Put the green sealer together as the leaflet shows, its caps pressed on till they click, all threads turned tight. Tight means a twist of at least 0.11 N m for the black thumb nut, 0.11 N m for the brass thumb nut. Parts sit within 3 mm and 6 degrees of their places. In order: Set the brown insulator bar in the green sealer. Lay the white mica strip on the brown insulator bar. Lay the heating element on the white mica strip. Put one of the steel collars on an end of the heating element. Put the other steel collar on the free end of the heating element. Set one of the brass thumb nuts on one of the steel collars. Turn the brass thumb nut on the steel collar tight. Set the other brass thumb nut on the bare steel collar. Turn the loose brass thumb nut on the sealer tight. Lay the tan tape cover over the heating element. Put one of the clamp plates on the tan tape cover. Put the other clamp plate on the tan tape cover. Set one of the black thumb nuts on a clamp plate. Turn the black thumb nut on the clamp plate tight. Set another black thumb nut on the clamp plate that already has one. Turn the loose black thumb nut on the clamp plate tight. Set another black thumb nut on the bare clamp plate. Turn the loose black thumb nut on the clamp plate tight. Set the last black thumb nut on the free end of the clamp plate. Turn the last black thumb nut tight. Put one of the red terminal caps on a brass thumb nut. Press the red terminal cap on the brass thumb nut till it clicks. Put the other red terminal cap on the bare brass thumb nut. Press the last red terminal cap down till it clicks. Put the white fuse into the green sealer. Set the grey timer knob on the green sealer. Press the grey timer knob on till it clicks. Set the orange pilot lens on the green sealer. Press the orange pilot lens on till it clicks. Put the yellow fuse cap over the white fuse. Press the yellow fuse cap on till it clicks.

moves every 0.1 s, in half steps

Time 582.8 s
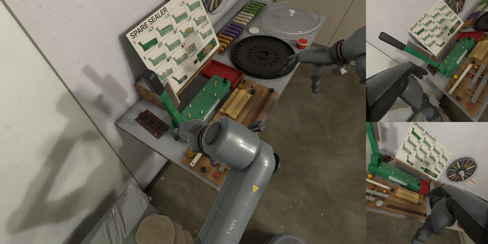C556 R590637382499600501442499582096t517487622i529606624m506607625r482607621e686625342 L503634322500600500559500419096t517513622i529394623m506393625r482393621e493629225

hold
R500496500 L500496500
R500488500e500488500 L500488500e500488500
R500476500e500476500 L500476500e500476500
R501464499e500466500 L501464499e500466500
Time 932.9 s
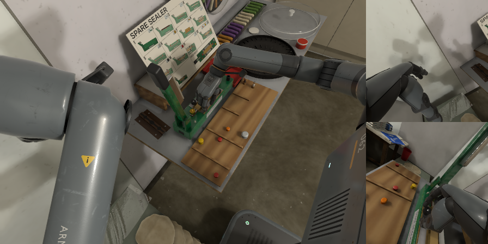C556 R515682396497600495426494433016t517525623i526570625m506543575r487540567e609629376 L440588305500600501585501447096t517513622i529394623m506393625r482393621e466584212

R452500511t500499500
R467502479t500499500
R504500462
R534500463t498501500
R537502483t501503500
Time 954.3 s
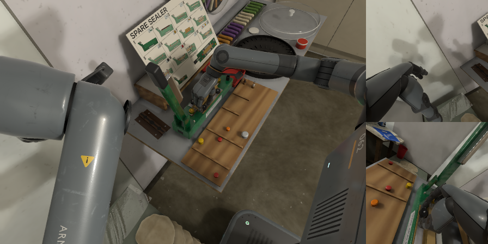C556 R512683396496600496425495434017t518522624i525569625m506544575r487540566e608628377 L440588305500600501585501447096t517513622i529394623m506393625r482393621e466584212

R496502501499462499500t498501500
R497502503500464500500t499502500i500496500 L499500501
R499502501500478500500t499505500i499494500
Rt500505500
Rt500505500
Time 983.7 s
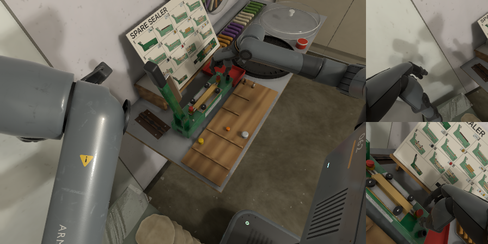C556 R533673433500600501412500548014t517525623i525568625m506544574r487540566e627630369 L439588305500600501585500447096t517513622i529394623m506393625r482393621e466584212

R527500493
R514504497
R503506500
R500510500
R500514500
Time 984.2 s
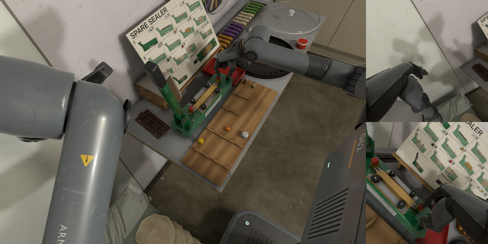C556 R537674432500600501412500548013t517525623i525567625m506544575r487540567e630630367 L440588305500600501585500447096t517513622i529394623m506393625r482393621e466584212

R500518500
R501526499i500502501
R504532499
R504536499
R504538499i500505502
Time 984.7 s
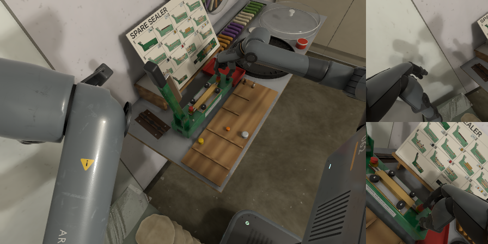C556 R536675432498600502412497548012t517525623i525563624m506544575r487540567e629631367 L440588304500600501585501447096t517513622i529394623m506393625r482393621e466584212

hold
R506534497i501507502
R506518497i501508502
R506502497i501509503
R501494499
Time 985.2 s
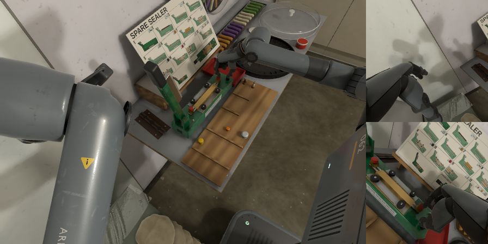C556 R537674432499600501412498548014t517525623i525567625m506544575r487540567e630631367 L440588305500600501585501447096t517513622i529394623m506393625r482393621e466584212

R494488500i501506502
R479490504
R469494506i500497499
R475502506i500495498
R487510504
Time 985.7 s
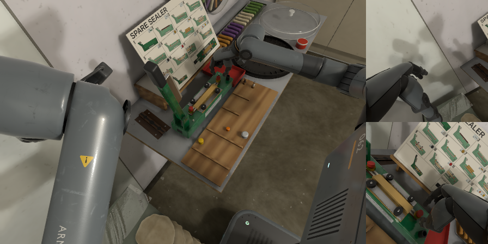C556 R532673433500600501412500548015t517525623i526569626m506544575r487540567e625630369 L439588305500600501585501447096t517513622i529394623m506393625r482393621e466584212

R499522501
R501526499t500502500i500496500
R501518499t500504500
Ri500496500
Rt500504500i500495500
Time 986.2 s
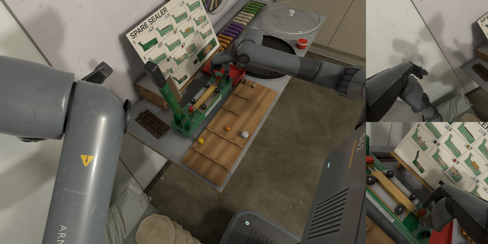C556 R532677433500600501412500548009t517528623i525564625m506544575r487540567e625632369 L440588305500600501585501447096t517513622i529394623m506393625r482393621e466584212

Rt500503500i500495500
Rt500503500i500495500
Rt500504500i500499500
R501496499t500503499i499495498
R501494499t501509497i499489496m500500497r500500497
